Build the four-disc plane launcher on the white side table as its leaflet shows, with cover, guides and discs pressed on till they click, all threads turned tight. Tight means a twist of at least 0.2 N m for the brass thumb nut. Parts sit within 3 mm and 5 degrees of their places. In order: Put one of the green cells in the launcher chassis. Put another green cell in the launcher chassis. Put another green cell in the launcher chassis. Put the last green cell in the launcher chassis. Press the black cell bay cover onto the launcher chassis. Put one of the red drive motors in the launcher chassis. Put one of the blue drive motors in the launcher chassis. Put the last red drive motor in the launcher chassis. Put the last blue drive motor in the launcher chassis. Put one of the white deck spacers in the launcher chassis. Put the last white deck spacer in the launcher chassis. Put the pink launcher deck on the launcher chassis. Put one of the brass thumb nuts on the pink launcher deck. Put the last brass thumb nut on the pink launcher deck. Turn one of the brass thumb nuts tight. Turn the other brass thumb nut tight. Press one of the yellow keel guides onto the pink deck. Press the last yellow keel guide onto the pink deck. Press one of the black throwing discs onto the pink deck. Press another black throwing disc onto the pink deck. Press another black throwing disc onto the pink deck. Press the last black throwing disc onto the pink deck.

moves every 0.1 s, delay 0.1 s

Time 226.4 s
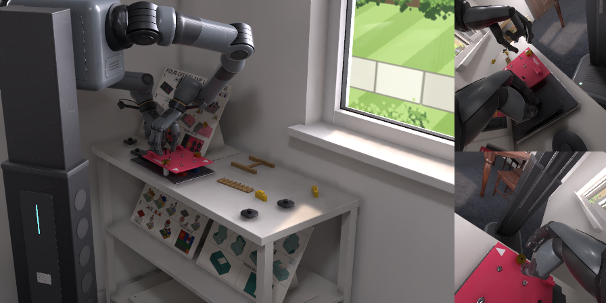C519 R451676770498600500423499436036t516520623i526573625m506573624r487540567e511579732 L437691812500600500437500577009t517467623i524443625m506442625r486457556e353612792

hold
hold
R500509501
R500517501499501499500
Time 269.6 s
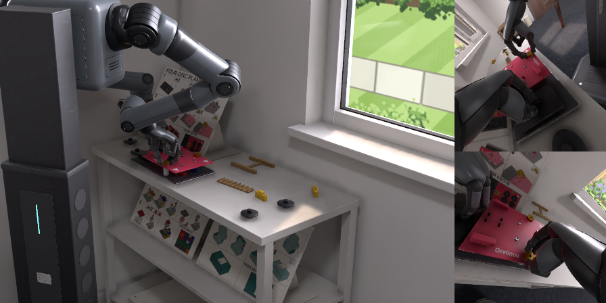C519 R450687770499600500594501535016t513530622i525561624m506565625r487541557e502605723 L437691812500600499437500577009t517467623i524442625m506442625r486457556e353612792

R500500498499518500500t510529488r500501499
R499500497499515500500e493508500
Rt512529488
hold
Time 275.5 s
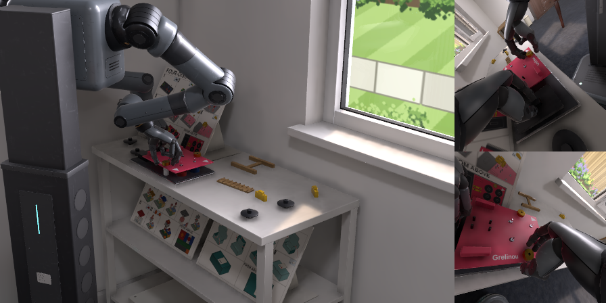C519 R449687770499600499600501510038t517521623i526576624m506574625r487540565e498611722 L437691812500600500437500577009t516467623i524443625m506442625r486457556e353612792

R501494501r500500501
R501488501i500499500
R500485501e504494502
R500485501
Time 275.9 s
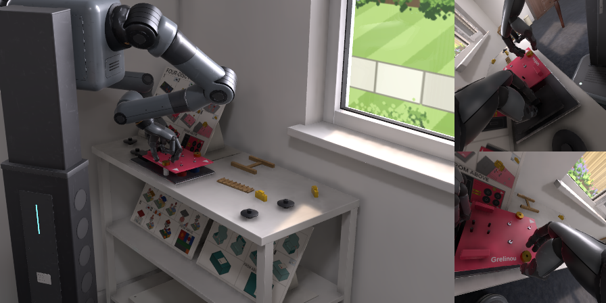C519 R450683770499600499600502510037t517520623i526573625m506573625r487540566e498610722 L437691812500600500437500577009t516467623i524443625m506442625r486457556e353612792

R500490501
hold
hold
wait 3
R502501500 L500504501
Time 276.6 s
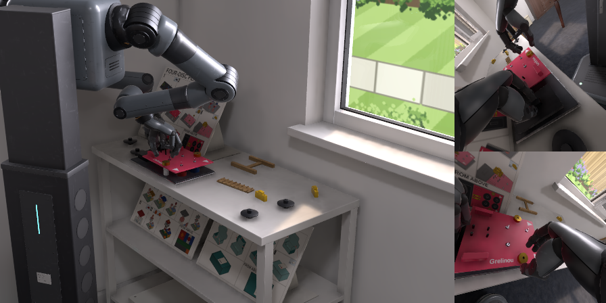C519 R449680770499600499600501510036t517520623i526573625m506573625r487540566e499608723 L437691812500600500437500577009t516467623i524443625m506442625r486457556e353612792

hold
hold
hold
R501509500
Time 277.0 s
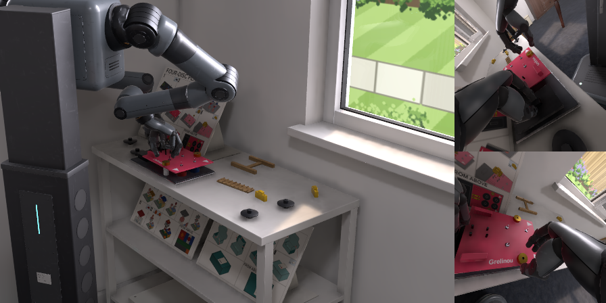C519 R450680770499600499600501510036t517520623i526573625m506573625r487540566e500608722 L437691812500600500437500577009t516467623i524443625m506442625r486457556e354612792

R502518500500499500500 Lt503482494
R502518500
R501512500
R500506500
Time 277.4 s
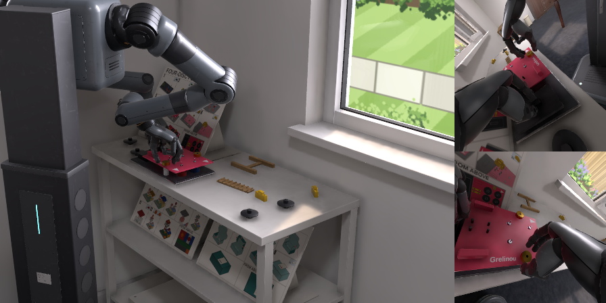C519 R450686769499600499599501511036t517520623i526573625m506573625r487540566e499610722 L437691812500600500437500577009t517467623i524443625m506442625r486457556e354612792

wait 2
R500500501t500502501i500497500m500497500
Rt500507501i499491500m500491500
Rt500506500i499494500m500494500
Rt501507499m500496499r500500499
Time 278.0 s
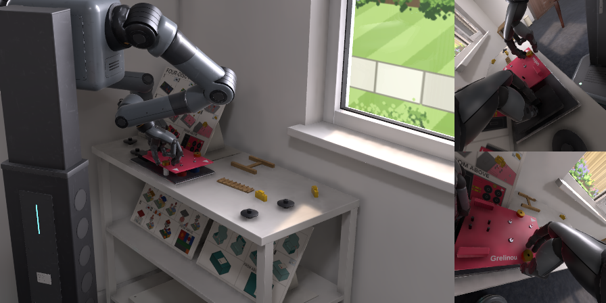C519 R450687769499600499599501511032t517522624i526570625m506570625r487540566e498610722 L437691812500600500437500577009t517467623i524443625m506442625r486457556e354612792

Rt500502500i500497500m500498500r500500501
Rt500503500i500495500m500495500 L499504501
R500500501t500504499i500497499m500498499r500501500
Rt501511497i500494498m500496498r500500497
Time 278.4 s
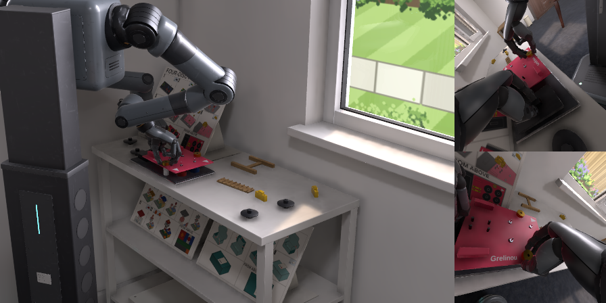C519 R450687769499600499599501511021t517527624i525566625m506564625r487540567e498610722 L437691812500600500437500577009t517467623i524443625m506442625r486457556e354612792

Rt502515495i499492497m500495497
Rr500500497
R500500501t501512497r500500497
Rm500496499r500500497
Rr500500497
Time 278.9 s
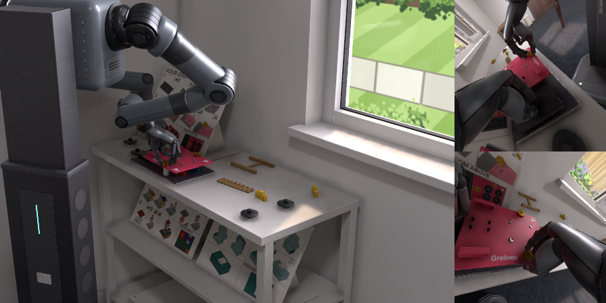C519 R450687769499600499599501511018t517530623i525566625m506562623r487541563e498610722 L437691812500600500437500577009t517467623i524443625m506442625r486457556e354612792

Rt501509498i499494499m500497500
Rt500503499i500498499m500499499r500500501
Rt500499500i500501500m500501500
Rt500499500i500501500
Rt500498500i500502500m500502500
Rt500498500i500502500m500503500
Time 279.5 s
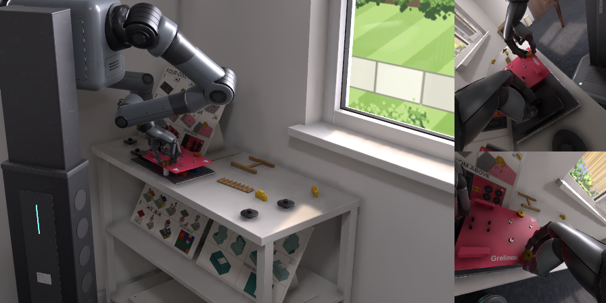C519 R450687769499600499599501510020t516528623i525567625m506563624r487540562e498610722 L437691812500600500437500577009t517467623i524443625m506442625r486457556e354612792

Rt500497500i500503500m500504500
hold
Rt500498500m500503500r500500502
Rm500503501r500500503
R500500501500498500500t500498501r500500504
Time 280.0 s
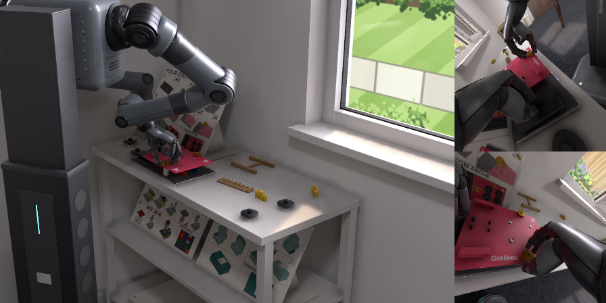C519 R450687769499600499599501511028t516525623i526570625m506568624r487540562e498610722 L437691812500600500437500577009t517467623i524443625m506442625r486457556e354612792

R501500500500489500500e507491503
R501500500500478500500t501499500m500501500
R501500501500464500500
R501500501500455501500e522467500
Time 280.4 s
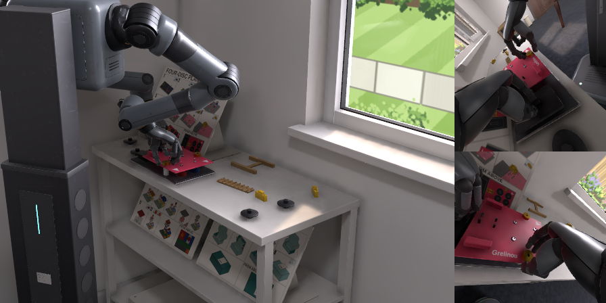C519 R450687769499600500594501533031t517523624i526570625m506570625r487540566e501607723 L437691812500600500437500577009t517467623i524443625m506442625r486457556e354612792

R501501500500459501500
R500502500500469500500t500503500i500497500m500497500
R500501500500483500500t500505500i499494500m500495500
hold
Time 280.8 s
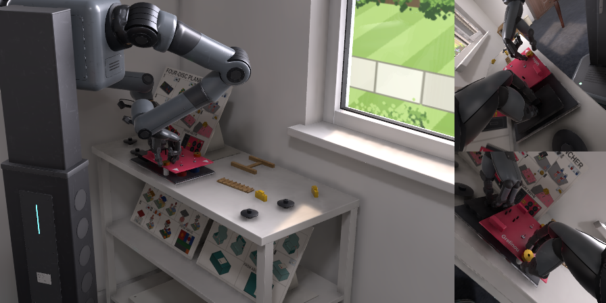C519 R451687769500600500564500577028t517524623i526569625m506569624r487540566e508596722 L437691812500600500437500577009t517467623i524443625m506442625r486457556e354612792

R500500501t500504500i499494500m500495500
Rt500503500i500499499m500495500
Rt500499500m500495500
Ri500500499m500495500
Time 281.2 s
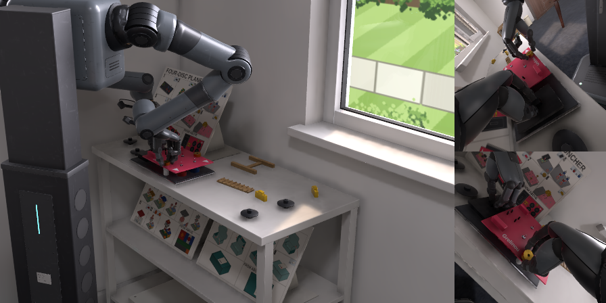C519 R451687769500600500563500578020t517528624i525566625m506563625r487540566e509594722 L437691812500600500437500577009t517467623i524443625m506442625r486457556e354612792

Rt500507499i499494499m500498499
Rt502520494i499488497m500492496r500500498
Rt503530489i499483495m500487493r500500497
Rt503524492i499486496m500489495
R499500500500507500500t503522492r500500497e497504504
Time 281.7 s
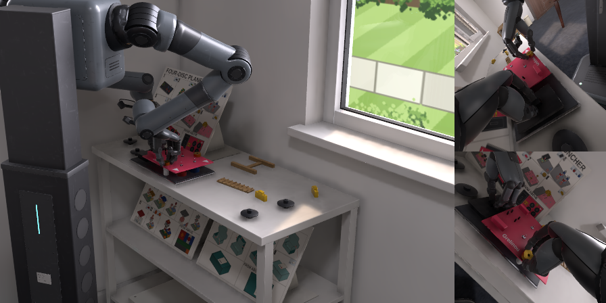C519 R451687769499600500563500578017t517530623i525565625m506562624r487540565e509595722 L437691812500600500437500577009t517467623i524443625m506442625r486457556e354612792

R499500500500514500500r500500497
R499501500500517500500t504523491i499485495m500489495
R499501500500518500500t505527490i499484495m500487494r500500497
R499500499499518500500t507530488i499483494m500485493
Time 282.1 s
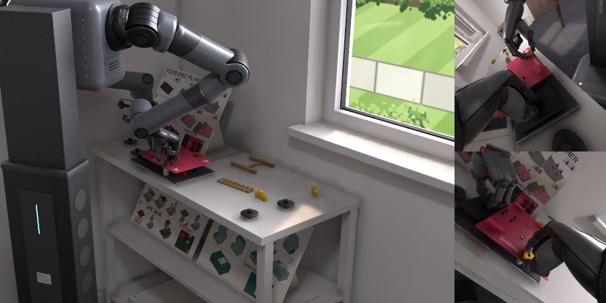C519 R450687769499600500575500566017t514530623i525564625m506562624r487540561e507598723 L437691812500600500437500577009t517467623i524443625m506442625r486457556e353612792

R499500499499518500500t508531487i499482493m500484492r500501497e492512502
R499501499500518500500t510531487
R499500499500518500500r500501498
R499500499499518500500
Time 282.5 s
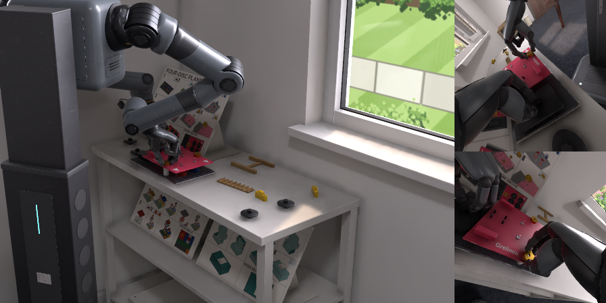C519 R450687770499600500589500545015t511531622i525563624m506563624r487541558e503603723 L437691812500600500437500577009t517467623i524443625m506442625r486457556e353612792

R499500499499519500500t513531487i499484494r500501499
R499500500500519501500e491511501
R499500501500517501500t514530487i498482493r500501499
R498500501500511500500t515530487i498481493m500487494
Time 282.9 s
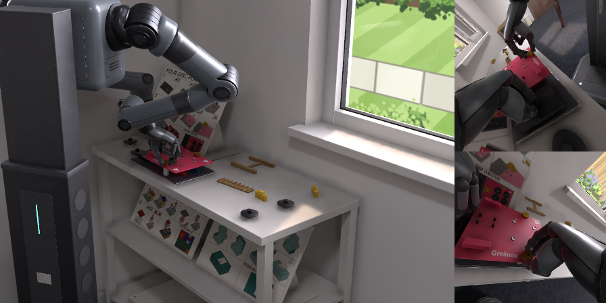C519 R450687769499600500598501521014t510532622i525564624m506560623r487542557e500608722 L437691812500600500437500577009t517467623i524443625m506442625r486457556e353612792

R498500501
hold
Rt517531487
Rt512523492i499485495m500490496
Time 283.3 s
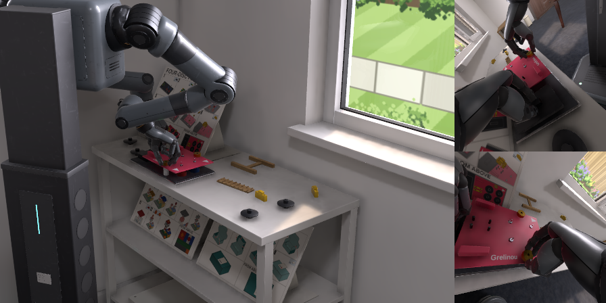C519 R450687769499600500599501512014t510532622i525564624m506560623r486543556e498610722 L437691812500600500437500577009t517467623i524443625m506442625r486457556e353612793

Rt505508498i499495499m500497499 L499502501
Rt499500500i500501500m500501500 L499500501t501486496i500508497m500507497
Rt500499500 Lt500495499i500503499m500502499
Rt501498500i500502500m500501500 L499500501t500501500i500499500m500499500
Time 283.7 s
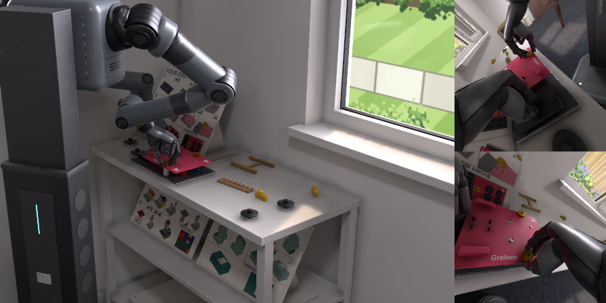C519 R450687769499600500599501512016t509531622i525565625m506562624r486543556e498610722 L437691812500600500437500577009t517467623i524442625m506442625r486457556e353612793

Rt501498500i500502500m500502500 Lt500501500i500499500m500499500
Rt502493500i500505500m500506500r500499502 Lt500502500i500499500m500499500
Rt505492501i501508500m500509500r500499505 Lt500502500i500498500m500498500
Rt505494501m500510500r500498508 Lt500506500i501493499m500493499r500501502
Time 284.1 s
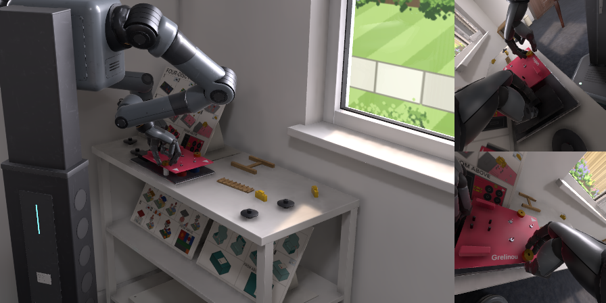C519 R450687769499600500599501511025t510526622i526570625m506566624r487542557e498610722 L437691812500600500437500577013t516469623i525440625m506440625r486457556e353612793

Rt505497501i500502500m500505500r500498507 Lt500507500i501489499m500489499r500501505
Ri500498500r500499505 Lt500504500i501490499m500491499r500501505
R501500499500501500500m500499501r500500503 L501500499i500496500m500496500r500501505
Rt501500500 Lr500501505
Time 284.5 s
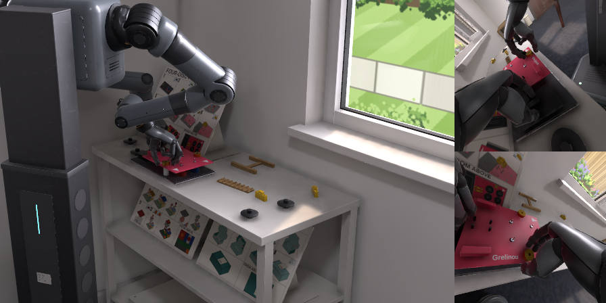C519 R450687770499600500599501511035t516521623i526573625m506573624r487540565e498610723 L437691812500600500437500577028t516475623i526430624m506431624r487458561e353612793

Rm500499500 L502499498m500499501r500501505e500490509
R500500500 Lt501500500i500501500e500481516
Le502478517
Lm500497501e504478516
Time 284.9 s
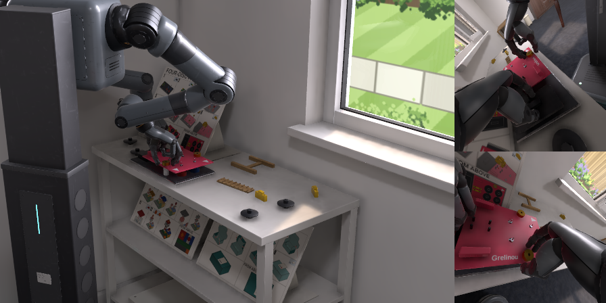C519 R450687769499600500599501510034t516521623i526572625m506572624r487541566e498610722 L437691812500600500437500577027t517475623i526430624m506433624r487459566e353608796

Lm500496501e506477515
Le508477513
L500496500e505481510
L500490499m500495501e499487508
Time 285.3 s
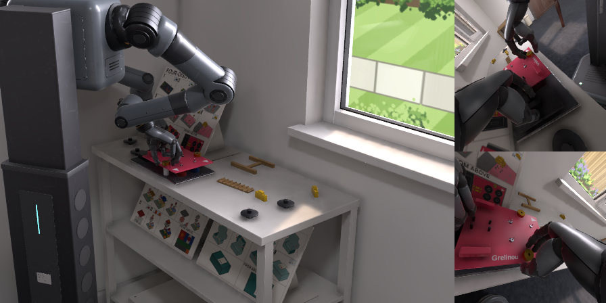C519 R450687769499600500599501510034t516521623i526572625m506572624r487541566e498610722 L437691812500600500436500577027t517475624i526431624m506433624r487459566e355598802

L500480499500497500500
L500471499500492500500m500501500
R499500500 L498472500500483500500
L497482499500474500500
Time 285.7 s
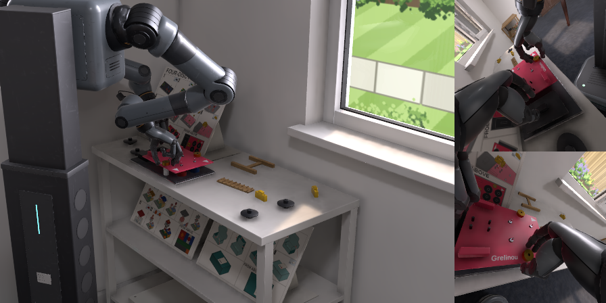C519 R450687769499600500599501510034t516521623i526572625m506572624r487541566e498610722 L437682811500600500430500571029t517475623i526431624m506429625r487459566e351592807

L498491499500470500500e477480508
L498494498500469500500e482480507
R500500500 L498495498500470500500e480492502
L499497496499472499500
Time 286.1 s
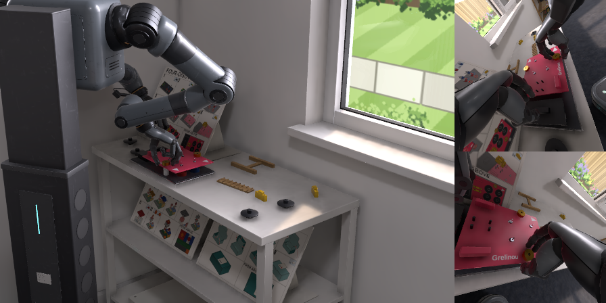C519 R450687769499600500599501510034t516521623i526572625m506572624r487541566e498610722 L436677811499600501406499535028t517475623i526431624m506430625r487459566e341583810

L499498496499472499500
L498499497500470499500
L497499499500468500500
L496499500500467500500
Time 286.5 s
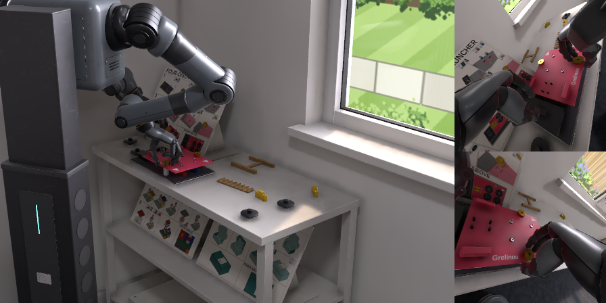C519 R450687770499600500599501510034t516521623i526572625m506572624r487541566e498610722 L436676809500600499400500493028t517475623i526431624m506430625r487459566e330592806

R501500500 L497499499501467500500
L495500499501467500500
L494500498501467500500
R499500500 L491500498500467500500
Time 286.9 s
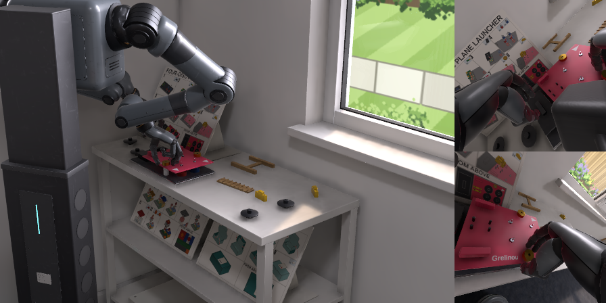C519 R450687770499600500599501510034t516521623i526572625m506572624r487541566e498610722 L434675809500600500415500448028t517475623i526431624m506430625r487459566e325609794

R500500499 L490500497500467501500e505523477
L488500496500468501500e508523476
L491500497501477501500e506519479
L495501499501489501500
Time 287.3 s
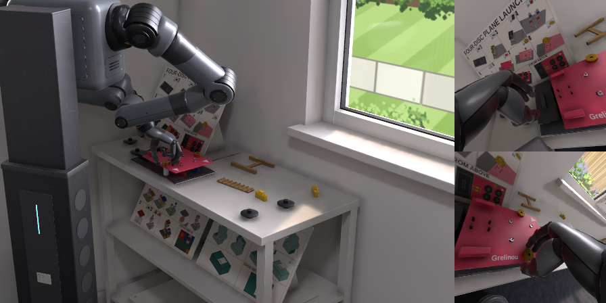C519 R450687769499600500599501510034t516521623i526572625m506572624r487541566e498610722 L430675807501600500447500415028t517475623i526431624m506430625r487459566e326619783

L498501500
hold
hold
hold
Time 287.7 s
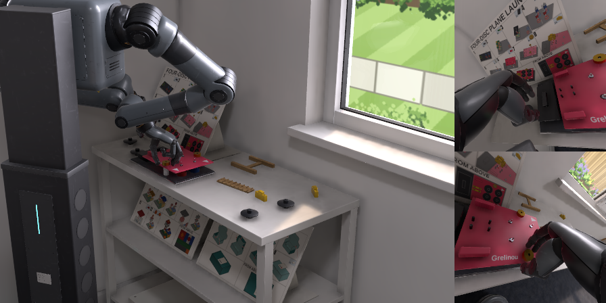C519 R450687769499600500599501510034t516521623i526572625m506572624r487541566e498610722 L430675807501600500451501413028t517475623i526431624m506430625r487459566e327622781

hold
R499499500 L499500500
hold
hold
L499500500
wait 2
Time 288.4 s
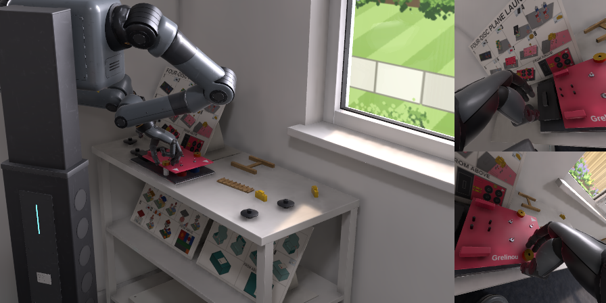C519 R450687769499600500599501510034t516521623i526572625m506572624r487541566e498610722 L429675807500600500451500413028t517475623i526431624m506430625r487459566e326622780

R500498499500498500500 L498499502500499500500
R500495499500496500500 L495498504499496500500
R501491500500493500500 L491495507499494500500
R502488500500490500500 L488493509500492500500
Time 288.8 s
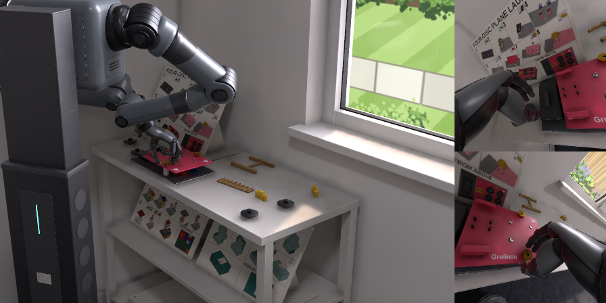C519 R450685769499600500599501514034t516521623i526572625m506572624r487541566e499610722 L428674808500600500454500411028t517475623i526431624m506430625r487459566e326622780

R503485500500488500500 L486492510500490501500
R505484499500487500500 L486492510500490501500
R507486498499487500500 L488493509500491500500
R509488499500488500500e514479496 L489494508500492500500
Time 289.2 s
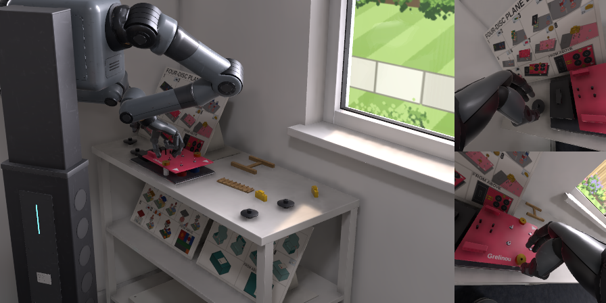C519 R452679769499600500595501532034t516521623i526572625m506572624r487541566e503604721 L422671812500600500467500406028t517475623i526431624m506430625r487459566e324622779

R511490499500490501500e513479495 L491495507500494501500
R513492498500490501500e513479492 L493496505500495501500
R514494498500491500500 L495497503500497500500
R516495498500491500500 L497498502500498500500
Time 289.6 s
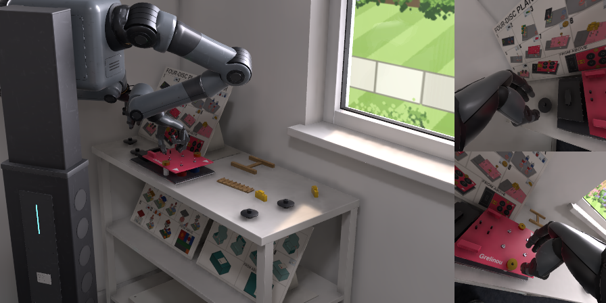C519 R457675768498600500588502547034t516521623i526572625m506572624r487541566e509595719 L418669815499600499475499403028t517475623i526431624m506430625r487459566e323622779

R517496499500491500500 L498499501
R518497499500491500500 L499499501500499500500
R520499500500491500500
R521499500500490500500
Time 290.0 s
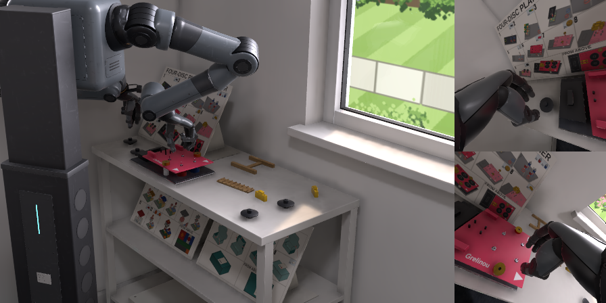C519 R464674768499600499581501558034t516521623i526572625m506572624r487541566e514587713 L418668815500600499477499403028t517475623i526431624m506430625r487459566e322622778

R521499501500489500500
R520499501500489500500
R517500501500490500500
R513500501500492500500
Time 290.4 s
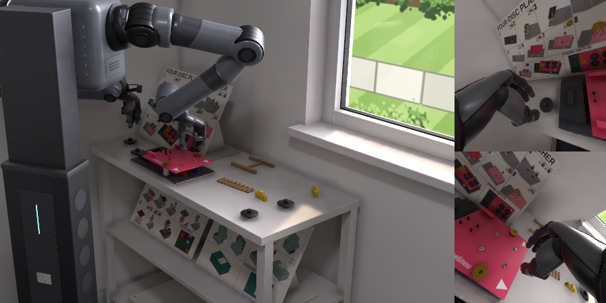C519 R473674768499600499571501570034t516521623i526572625m506572624r487541566e517577706 L418668815499600499477499403028t517475623i526431624m506430625r487459566e322622778

R507499501
R502499501500498500500
Re501497501
hold
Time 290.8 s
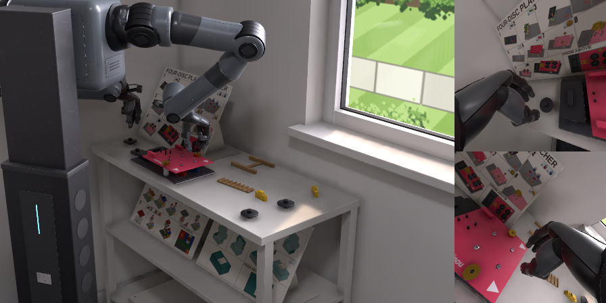C519 R476673769499600499566501575034t516521623i526572625m506572624r487541566e518574704 L418668815499600499477499403028t517475623i526431624m506430625r487459566e322622778

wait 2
R500500499
hold
Re498508491
Re498512483
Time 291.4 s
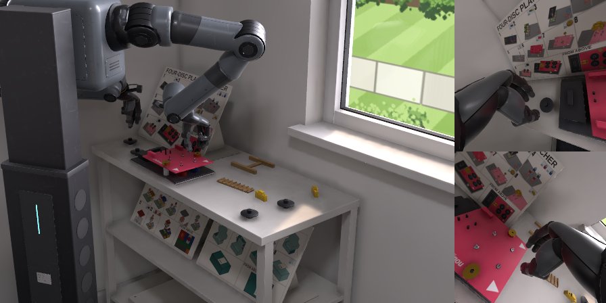C519 R476674769499600499566501575034t516521623i526572625m506572624r487541566e518573704 L418668815499600499477499403028t517475623i526431624m506430625r487459566e322622778

R500501499e497515479
Re496516478
Re494517479
Re493517480
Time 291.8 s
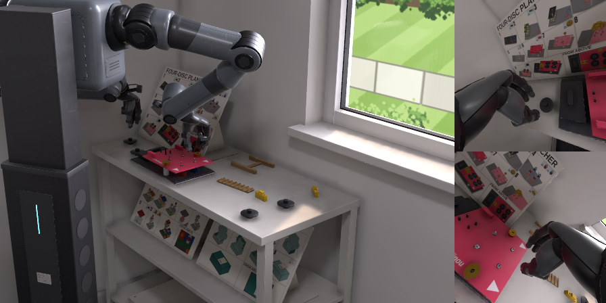C519 R476674769499600499566501575034t516521623i526572625m506572624r487541566e517579696 L418668815499600499477499403028t517475623i526431624m506430625r487459566e322622778

R499500500e492518479 L500500500
Re490520478
Re489519479
R499500500e487521478
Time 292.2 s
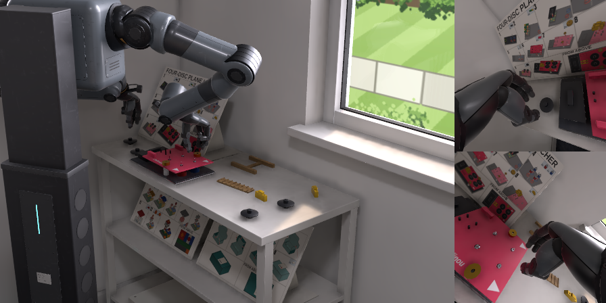C519 R476674769499600499567501575034t516521623i526572625m506572624r487541566e513587687 L418668815499600499477499403028t517475623i526431624m506430625r487459566e322622778

Re483523477
R499501500e480525476
Re477525476
Re479522480
